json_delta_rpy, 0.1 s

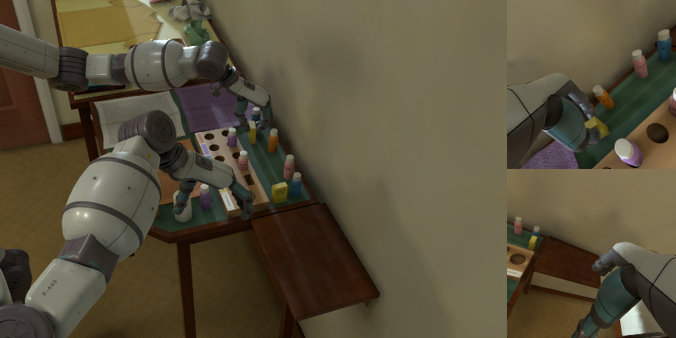R 599 -309 233, 0 0 -100, 96 -28 0, 119, tips 21 -14 152, 30 130 154, 6 130 155. L 854 134 61, 0 -1 -100, -97 23 -1, 14, tips 22 -41 153, 30 -75 154, 6 -75 154. Base. Camera 379 -1128 1134, 26 68 -68, 94 -33 3

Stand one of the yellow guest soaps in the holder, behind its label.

{"left": {"position": {"x": 0.0, "y": 0.0, "z": 6.7}, "grip": 0.00}}
